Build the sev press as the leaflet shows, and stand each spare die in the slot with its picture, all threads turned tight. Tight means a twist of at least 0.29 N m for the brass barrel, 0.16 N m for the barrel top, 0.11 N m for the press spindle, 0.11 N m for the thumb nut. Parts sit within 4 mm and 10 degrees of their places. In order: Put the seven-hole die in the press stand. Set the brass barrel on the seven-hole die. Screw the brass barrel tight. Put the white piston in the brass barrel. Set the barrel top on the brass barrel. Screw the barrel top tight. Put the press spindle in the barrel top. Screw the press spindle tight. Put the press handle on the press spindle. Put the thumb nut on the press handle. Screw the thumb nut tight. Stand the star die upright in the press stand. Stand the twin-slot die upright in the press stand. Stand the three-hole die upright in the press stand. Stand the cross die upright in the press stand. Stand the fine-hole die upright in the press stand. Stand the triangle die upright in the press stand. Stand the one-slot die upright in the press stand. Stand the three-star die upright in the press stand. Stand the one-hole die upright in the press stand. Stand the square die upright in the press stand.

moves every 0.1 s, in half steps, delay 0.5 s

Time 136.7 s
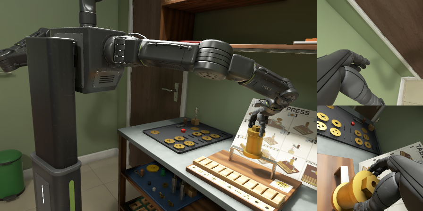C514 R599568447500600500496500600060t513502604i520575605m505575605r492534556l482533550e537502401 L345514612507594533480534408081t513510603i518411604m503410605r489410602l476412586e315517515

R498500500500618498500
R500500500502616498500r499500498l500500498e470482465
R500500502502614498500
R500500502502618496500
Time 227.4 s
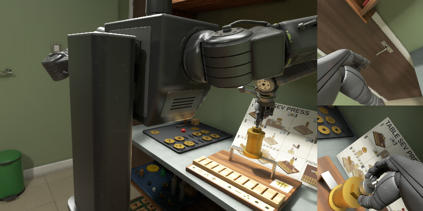C514 R599558446500600497542503591033t512516604i520562605m505562605r492534552l482533548e608480360 L453514551516594530457534417081t513510603i518411604m503410605r489410602l476412586e399517464

R498496496502362504500r500500501e500572562
R496496496504378504500
R494496499504420504500
R496498496502460502500
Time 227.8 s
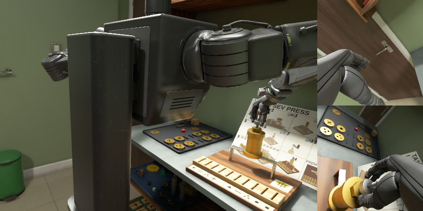C514 R600558447502600498481503598033t513516605i520562605m505562605r492534554l482533550e609486356 L453515551516594530457534417081t513510603i518411604m503410605r489410602l476412586e399517464

hold
hold
hold
Rt500503500i500498500m500498500
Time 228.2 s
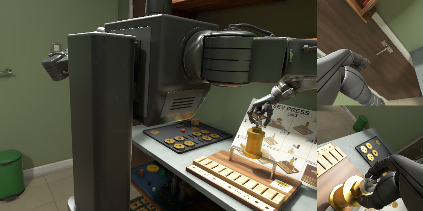C514 R600558446501600499420501560033t513516605i520562605m505562605r492534555l482533550e610499363 L453514551516594530457534417081t513510603i518411604m503410605r489410602l476412586e399517464

Rt500505500i500495500m500496500
Rt500505500m500496500
Rt500505500i500495500m500496500
Rt500505500i500495500m500496500
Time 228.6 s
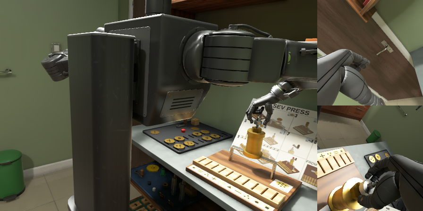C514 R599557446500600500411500545033t513516605i520562605m505562605r492534555l482533550e610501366 L453515551516594530457534417081t513510603i518411604m503410605r489410602l476412586e399517464

Rt500499500i500495500m500501500
Rt501511497i499495498m500496498r500500499l500500499
Rt502523492i498490497m500490496r500500498l501500498
R500500498500506500500t502526491i498489496m499488496r500500497
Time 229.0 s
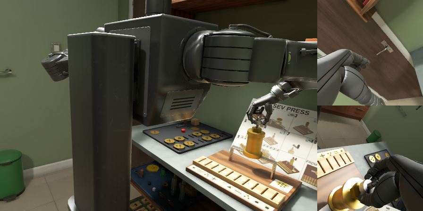C514 R600558446500600500411500545025t513520605i520558605m505559605r492534555l482533550e610501367 L453515551516594530457534417081t513510603i518411604m503410605r489410602l476412586e399517464

R500500498500542500500t502522492m499490496l501501498e505488471
R500502498500586498500t502522492m499489496r500500498l501500498
R500502498500618498500t502523492m500489496r500500498e505452427
R500502500502630498500t502525491i498487496m500488496r500500498l500500498 Le500504500
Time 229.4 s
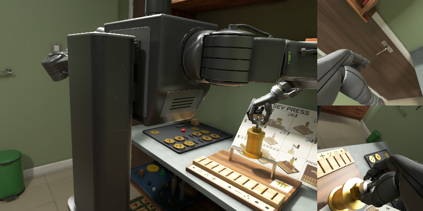C514 R599558446500600500411500545022t513522604i520555605m505557605r492534555l482533550e609501367 L453515551516594530457534417081t513510603i518411604m503410605r489410602l476412586e399517464

R502502500504624500500t503528489i498485495m500486495r500500498l500500498e491408473
R502502498504614502500t503530486i497484494m500485494r500500498e489422491
R500502498504604502500r500500498l500500498e495466492
R500502498502612502500r500501498
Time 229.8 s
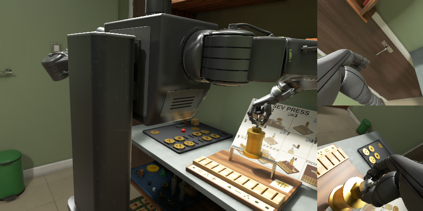C514 R600558446501600499427502569020t513523604i520555605m504557604r492534552l483533547e610499363 L453515551516594530457534417081t513510603i518411604m503410605r489410602l476412586e399517464

R502502500502626500500t502530487l500501499
R504502500504640498500
R504502500504646498500e494516585
R504502500504646498500e481478612
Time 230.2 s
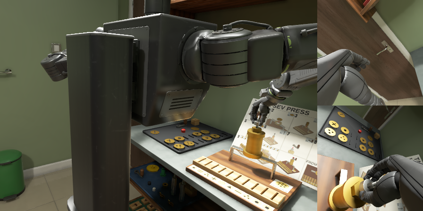C514 R599558446501600498489502599019t514524604i520555605m505556605r492533550l482533545e609486356 L452515551516594530457534417081t513510603i518411604m503410605r489410602l476412586e399518464

R504502500502644496500r500501499l500501499e461442636
R506500497500608496500e459440613
R506500495500564496500
R505498493t510531487i499487496r499501499
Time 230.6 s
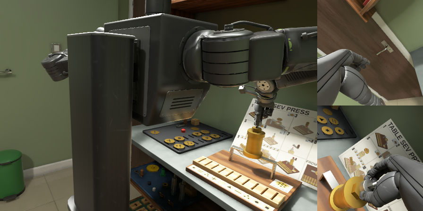C514 R599559447499600498556502583019t513524604i519555605m505556605r492534548l482534544e610489358 L453515551516594530457534417081t513510603i518411604m503410605r489410602l476412586e399518464

hold
Rt513531486
hold
R504500496500508500500
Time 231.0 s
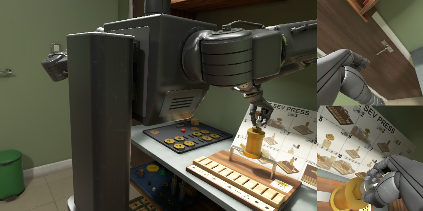C514 R599559447500600500597500525019t507523604i519553604m506557605r492535547l482535543e605483377 L452515551516594530457534416081t513510603i518411604m503410605r489410602l476412586e399518464

R504500496500522500500e486486525
R504498496500530500500t512532486i496488495e481480534
R504498496498526500500
hold
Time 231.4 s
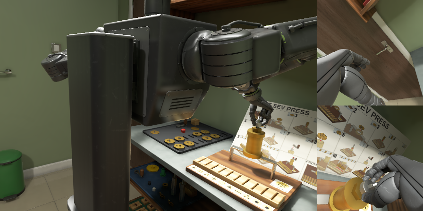C514 R599559447500600500598500518019t508523604i522552605m506556605r491536547l482535543e604481380 L453515551516594530457534417081t513510603i518411604m503410605r489410602l476412586e399518464

R503498494500506500500
Rt514532485i497487495
hold
Rt512528489i497489496m499487495
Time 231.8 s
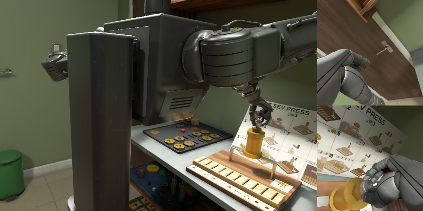C514 R599559447500600500600500508019t508523604i521552605m506556605r491536547l482535543e602479383 L453515551516594530457534417081t513510603i518411604m503410605r489410602l476412586e399518464

Rt505512497i499495498m499494498
Rt499500500i500501500m500501500e493488507
Rt500499500i500501500
Rt500499500i500502500m500502500e487480513
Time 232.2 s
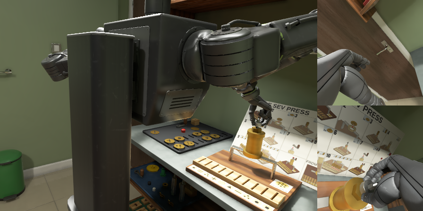C514 R599559447501600500600499504019t509523604i521553605m506556605r491536547l482535543e601478384 L453515551516594530457534417081t513510603i518411604m503410605r489410602l476412586e399517464

R500492498t500500499i500502500m500503500e487476511
R500482498t500497499i500505500m500505500e485468508
R500466498t502492499i500509500m500509500r500500501l501498502e482458502
R498452498t504493500i499508500m500506500r500498505l500498505e476446498
R498450496t503497500m500503500r500499504l500499503e476446498
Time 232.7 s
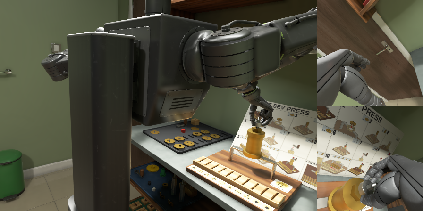C514 R600559447501600500600499504024t509519604i521554605m506557605r491536547l482535543e601477385 L453515551516594530457534417081t513510603i518411604m503410605r489410602l476412586e399518464

R498458496t502500500r500499505l500500502e478454498
R500472496t501501500r500500504l501500501e484470500
Rt501501501r500499504
Rr500500502l500500501
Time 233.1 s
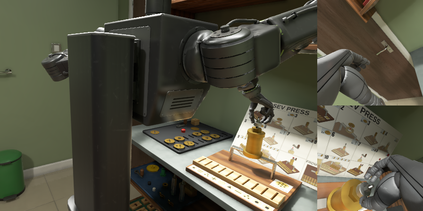C514 R600556447501600500600499504036t510514604i521561605m506564605r491536547l482534544e599472386 L453515551516594530457534417081t513510603i518411604m503410605r489410602l476412586e399518464

Rr500500501l500500501
Rl500500501
Rl501500501
R498496498l500500501
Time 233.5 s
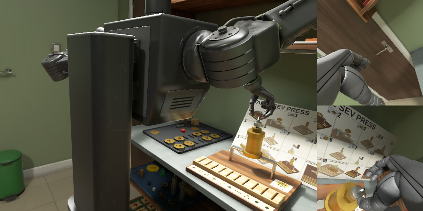C514 R600549447501600500600499504040t512513604i520564605m506566605r491534554l482533547e595464385 L453515551516594530457534417081t513510603i518411604m503410605r489410602l476412586e399518464

R500488498l500500502
R500478498
R500470496e483470496
R500466496e476462498
R500468496e478466498
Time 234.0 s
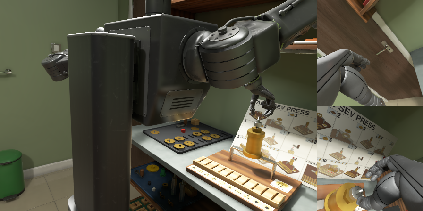C514 R600549447500600500600500504039t513513605i520565605m506566605r491534555l482533548e594464385 L453515551516594530457534417081t513510603i518411604m503410605r489410602l476412586e399518464

R498472498
hold
R500492496
hold
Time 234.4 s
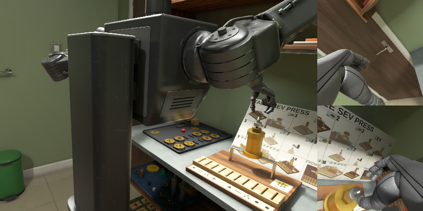C514 R600546447500600500600500504039t513513605i520565605m506566605r491534555l482533550e594462384 L453515551516594530457534417081t513510603i518411604m503410605r489410602l476412586e399518464

hold
hold
hold
B500503500
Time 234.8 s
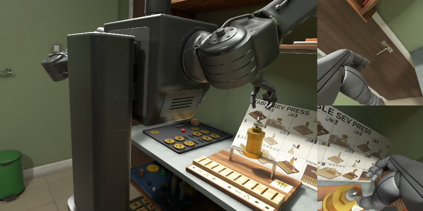C514 R600542447501600500600499504039t513513605i520565605m506566605r491534555l482533550e591457384 L453515551516594530457534417081t513510603i518411604m503410605r489410602l476412586e399518464

B500508500
B500515500
B500522500
B500529500
B500536500
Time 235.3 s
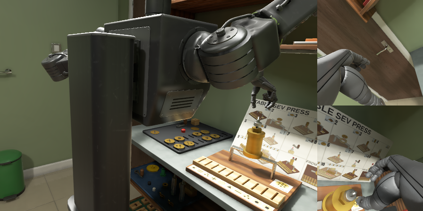C514 R600542447500600500600500504039t513513605i520565605m506566605r491534555l482533550e591457383 L453515551516594530457534417081t513510603i518411604m503410605r489410602l476412586e399518464

B499541500
R498498500 B499546500
B500550500
B500555500
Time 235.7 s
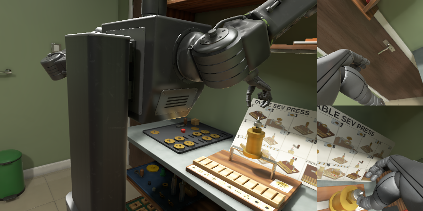C514 R596542452500600500600500504039t513513605i520565605m506566605r491534555l482533550e587457388 L449514556516594530457534417081t513510603i518411604m503410605r489410602l476412586e396518469

B500558500
B500560500
B500561500
B499562500
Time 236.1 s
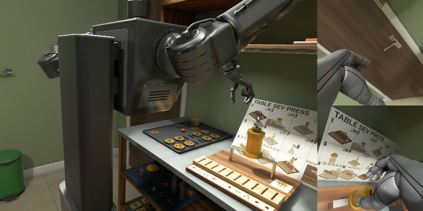C514 R584542467500600500600500504039t513513605i520565605m506566605r491534555l482533550e577457401 L437514571516594530457534417081t513510603i518411604m503410605r489410602l476412586e385518482

B499562500
B500561500
B500559500
B500557500
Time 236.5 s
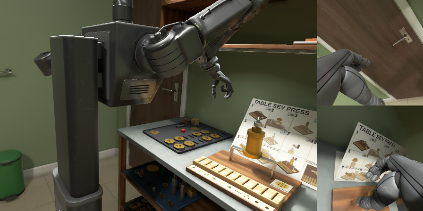C514 R569542487500600500600500504039t513513605i520565605m506566605r491534555l482533550e562457420 L422515591516594530457534417081t513510603i518411604m503410605r489410602l476412586e371518501

B499554500
B499550500
B500545500
B500539500
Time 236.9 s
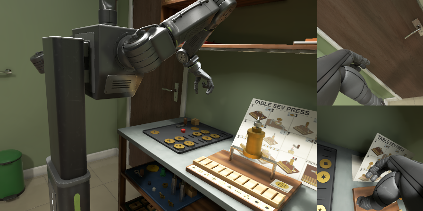C514 R553542507501600500600499504039t513513605i520565605m506566605r491534555l482533550e546457441 L406515611516594530457534417081t513510603i518411604m503410605r489410602l476412586e355518522

B500533499
B500527499
B500521500
B500514500
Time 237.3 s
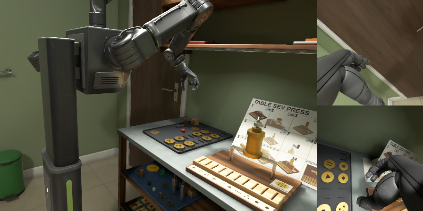C514 R539542525501600500600499504039t513513605i520565605m506566605r491534555l482533550e532457459 L392515629516594530457534416081t513510603i518411604m503410605r489410602l476412586e340518540

B500507500
hold
hold
hold
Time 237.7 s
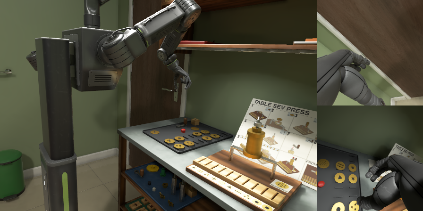C514 R531542535501600500600499504039t513513605i520565605m506566605r491534555l482533550e523457470 L385515639516594530456534417081t513510603i518411604m503410605r489410602l476412586e332518552

hold
hold
R501506506500494498500t500501500i500501500
R507516513500486498500t500506499i500498500m500498500l501500499
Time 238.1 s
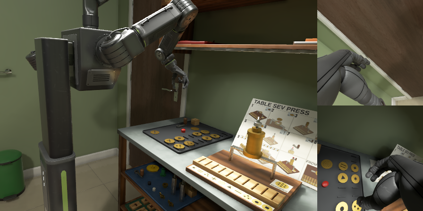C514 R530542537501600500600499504039t513513605i520565605m506566605r491534555l482533550e521457473 L383515641516594530456534417081t513510603i518411604m503410605r489410602l476412586e329518555

R515534531502472496500t500502500i500499500l501500500
R521550548503458494500t500505499i500498500m500498500e528556515
R526570566503442492500t500498500i500500501e542584514
R532586579505430491500e553616509
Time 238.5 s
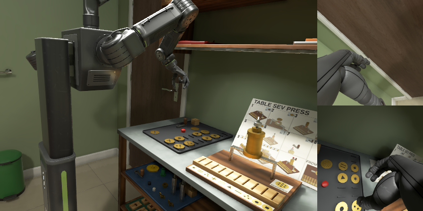C514 R530542537501600500600499504039t513513605i520565605m506566605r491534555l482533550e521457474 L383515641516594530456534417081t513510603i518411604m503410605r489410602l476412586e329518555

R537598587507422489500e554636501
R539604589509418489500e544638500
R539606587511418489500i500500499e530634501
R539606587511418489500e513626513
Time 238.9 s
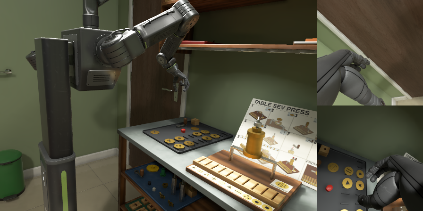C514 R532548543503600500598497520033t513518604i520563605m506563605r491534555l482533550e522461476 L383515641516594530456534417081t513510603i518411604m503410605r489410602l476412586e329518555

R538608585513418491500
R536608581513420493500
R533602569512426495500
R530584561514438495500
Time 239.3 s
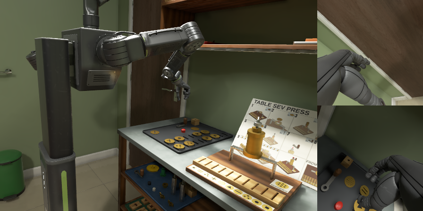C514 R538564558507600505580492560036t513515604i520564606m506563605r491534555l482533550e531481477 L383515641516594530456534417081t513510603i518411604m503410605r489410602l476412586e329518555

R523550554516452494500e439550576
R516528539512466495500e454552549
R506516518504480498500e474542525
R502512500e489526507
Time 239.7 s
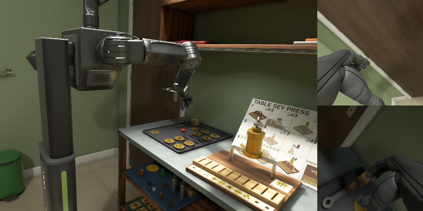C514 R544582573506599513544485588036t513515604i520564605m506563605r491534555l482533550e531500481 L383515641516594530457534417081t513510603i518411604m503410605r489410602l476412586e329518555

Re496512502
hold
hold
hold
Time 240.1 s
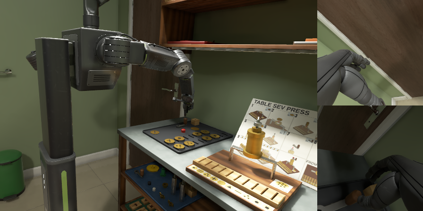C514 R548591582504598521519479596036t513515604i520564605m506563605r491534555l482533550e522509494 L383515642516594530456534417081t513510603i518411604m503410605r489410602l476412586e329518555

hold
hold
hold
hold
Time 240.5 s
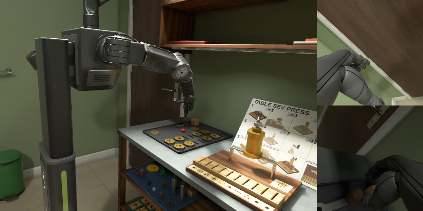C514 R548593582504598520517479596036t513515604i520564605m506563605r491534555l482533550e521512494 L383515641516594530456534417081t513510603i518411604m503410605r489410602l476412586e329518555

R500496496
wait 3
R500506496
R500514496
R498528496
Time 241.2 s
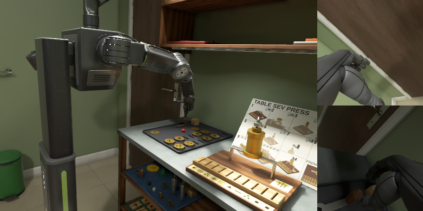C514 R548593582504598520517479596036t513515604i520564605m506563605r491534555l482533550e521512494 L383515641516594530456534417081t513510603i518411604m503410605r489410602l476412586e329518555

R498538496
R500544496
R500542496e476556502
R500532496
R500522496
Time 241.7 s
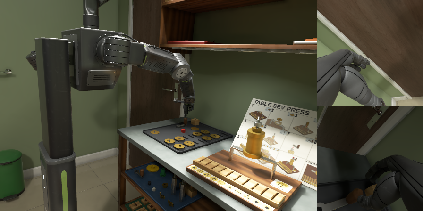C514 R548593582504598520517479596036t513515604i520564605m506563605r491534555l482533550e521513494 L383515641516594530456534417081t513510603i518411604m503410605r489410602l476412586e329518555

hold
hold
hold
R500498496
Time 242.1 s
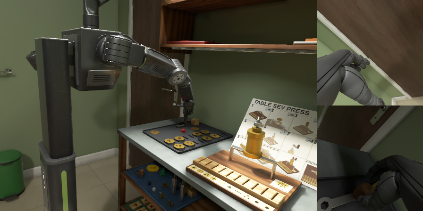C514 R548600582503598520517479596036t513515604i520564605m506563605r491534555l482533550e518520495 L383515641516594530456534417081t513510603i518411604m503410605r489410602l476412586e329518555

hold
hold
Rt500505500i500496500m500496500
hold
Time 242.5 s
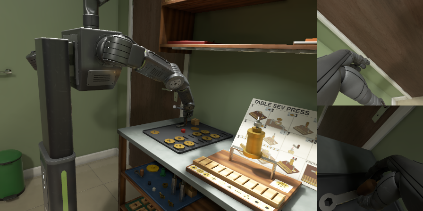C514 R548603581503598520517479596036t513515604i520564605m506563605r491534555l482533550e516524495 L383515641516594530456534417081t513510603i518411604m503410605r489410602l476412586e329518555

Ri500496500m500496500
Rt500504500i500496500m500496500
Ri500496500m500496500
Rt500503500i500496500m500496500
Rt500503500i500496500m500496500
Rt500504500i500496500m500496500
Rt500499500i500496500m500501500
